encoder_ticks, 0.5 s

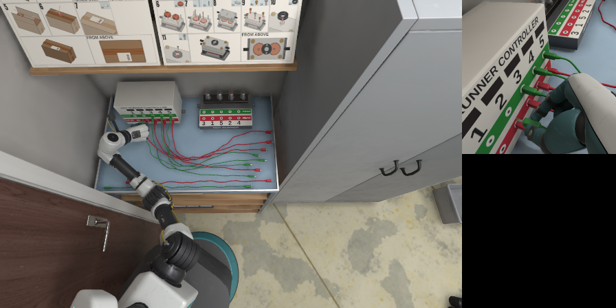R joints 45 14 63 -39 -97 136, 572 -509 991, 52 -44 -73, -73 -68 -12, 0, tips 19 37 124, 17 57 126, 7 45 62, -10 42 56, -22 42 51. Torso joints 354. Base. Camera -114 -293 2094, 20 -28 -94, -83 -56 -1
2561,2210,2770,1607,941,3600,0,19,37,124,17,57,126,7,45,62,-10,42,56,-22,42,51,354,0,0,2048

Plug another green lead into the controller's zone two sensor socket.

2576,2204,2737,1575,934,3644,0,19,49,120,18,44,121,6,45,63,-10,42,56,-21,42,51,354,0,0,2048
